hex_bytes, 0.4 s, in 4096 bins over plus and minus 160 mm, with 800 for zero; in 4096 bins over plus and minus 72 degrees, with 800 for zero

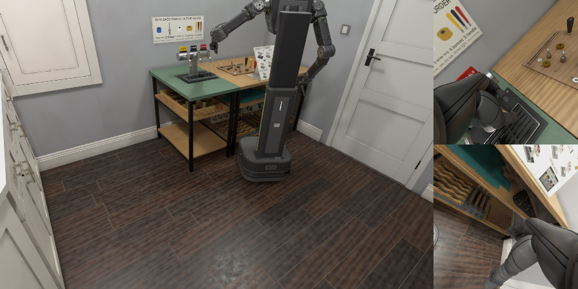R 788 794 2113, 19 98 -5, -23 10 97, 81, tips 13 -10 103, 18 89 104, 3 90 105, -11 90 102, -24 88 86. L 19 527 2301, 16 99 -2, 34 -7 -94, 11, tips 13 -23 104, 13 -55 105, 5 -37 63, -8 -34 55, -18 -33 50. Base. Camera 1515, 3 55 84, 100 -5 0

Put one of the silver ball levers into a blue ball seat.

7FE804801800800800000800800800800800800800800800800800800800800800A6162BB0874A7B9894DE6800800800800800800800800800800800800800800800800800800
